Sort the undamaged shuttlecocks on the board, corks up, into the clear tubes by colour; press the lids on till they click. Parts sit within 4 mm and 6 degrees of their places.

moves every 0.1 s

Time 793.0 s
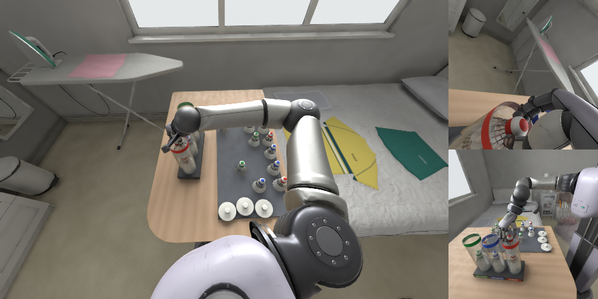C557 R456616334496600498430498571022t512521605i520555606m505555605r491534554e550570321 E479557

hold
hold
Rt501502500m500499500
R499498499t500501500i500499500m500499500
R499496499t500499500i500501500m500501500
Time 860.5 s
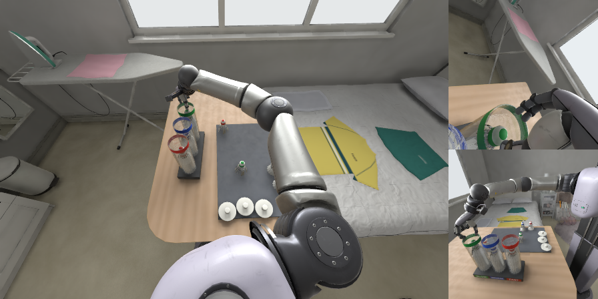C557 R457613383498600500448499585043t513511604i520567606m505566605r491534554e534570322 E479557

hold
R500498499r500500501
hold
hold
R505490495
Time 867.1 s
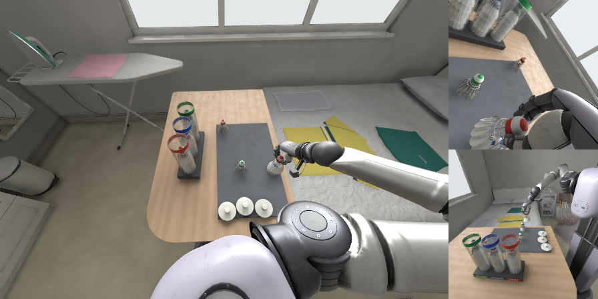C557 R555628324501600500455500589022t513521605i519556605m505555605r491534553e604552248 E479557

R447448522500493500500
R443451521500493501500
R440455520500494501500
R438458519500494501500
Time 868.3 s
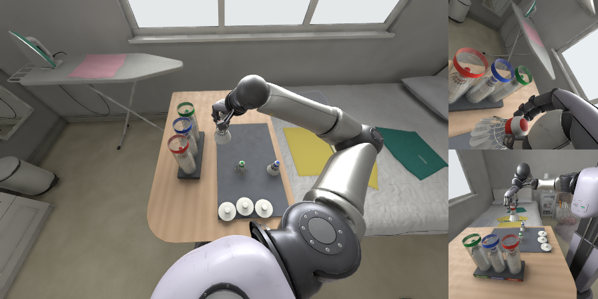C557 R496595338500600499438501578022t513521605i519556605m505555605r491534553e581576307 E479557

R422492496501493500500e430503542
R423496494501494500500e430502534
R426500492501494500500e433502526
R431503491500495500500e438501519
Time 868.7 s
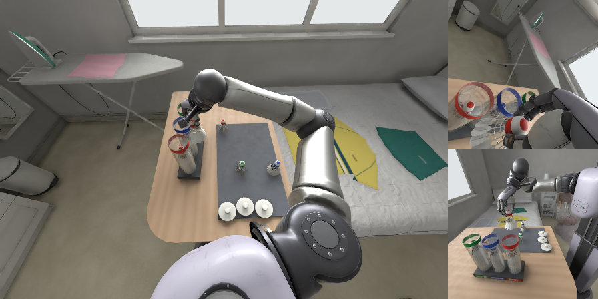C557 R472593337500600500432501574022t513521605i519556605m505555605r491534553e559576318 E479557

R444506491e449502512
R457507493
R474508495
R487508497
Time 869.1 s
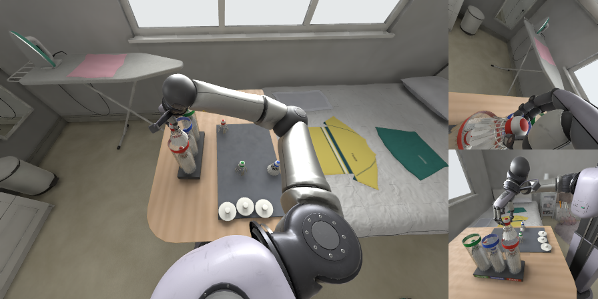C557 R457596335501600499430501572022t513521605i519556605m505555605r491534553e545577322 E479557

R495506498
hold
hold
hold
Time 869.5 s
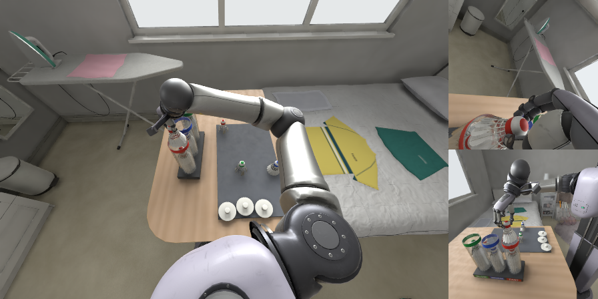C557 R456597335500600500430501572022t513521605i519556605m505555605r491534553e544577322 E479557

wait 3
R500499498
hold
hold
R500500498
hold
hold
R500499499
hold
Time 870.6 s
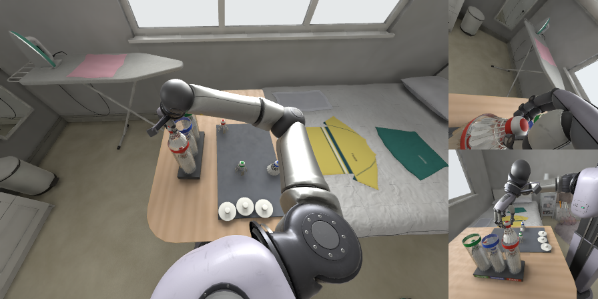C557 R456597334500600499430501572022t513521605i519556605m505555605r491534553e544577322 E479557

R499501500
R498503500
R498505500
R498505500
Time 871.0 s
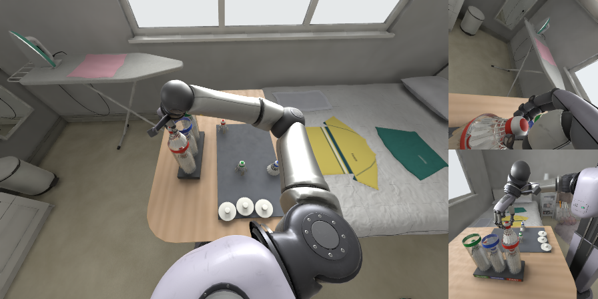C557 R456598335500600499430501572022t513521605i519556605m505555605r491534553e544578322 E479557

R499506500
R499507499
R500510499
R500515498501500501500
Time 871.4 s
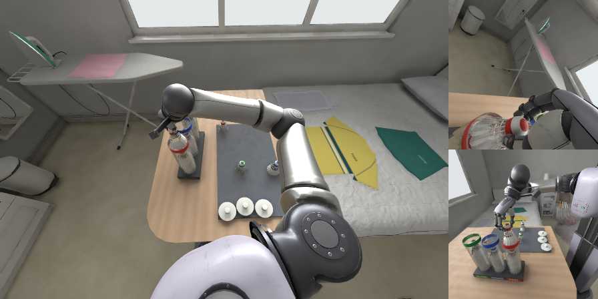C557 R456601335500600500430500572022t513521605i519556605m505555605r491534553e545578321 E479557

R500525498
R500535498502500502500e508520496
R501538498e508522495
R501536498
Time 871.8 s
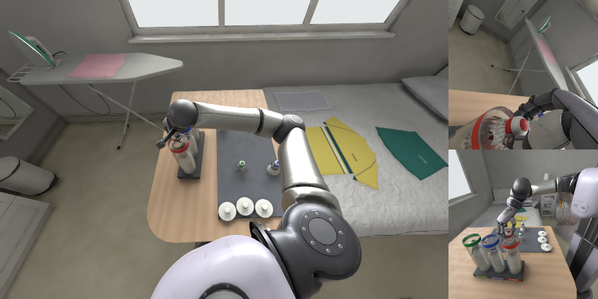C557 R456611335499600501430498572022t513521605i519556605m505555605r491534553e547583320 E479557

R500524499
hold
R499505499
hold
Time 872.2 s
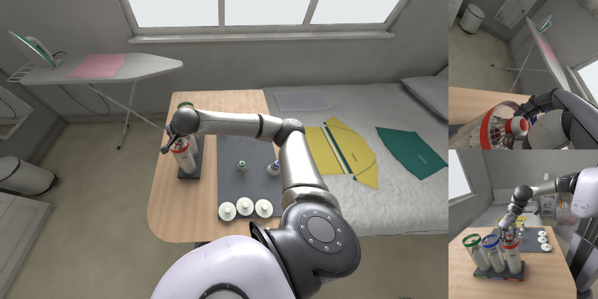C557 R456616335498600501430498572022t513521605i519556605m505555605r491534553e548586320 E479557

hold
hold
Rt499502500m500499500
R500498499t500501500
R500496499t500499500i500501500m500501500
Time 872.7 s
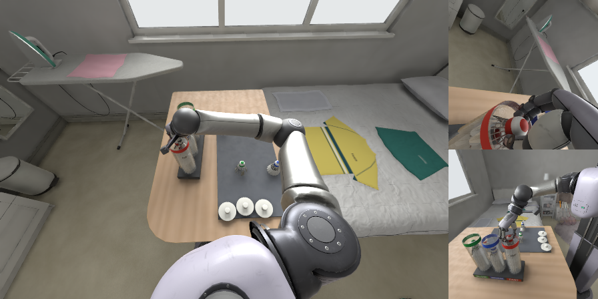C557 R456616335498600501430498572022t513521605i519556605m505555606r491534553e548586320 E479557

R500493499t500498500i500503500m500502500
R499491499t500496500i500504500m500504500
R499489499t500495500i500505500m500505500
Rt500489500i500511500m500513500r500500501
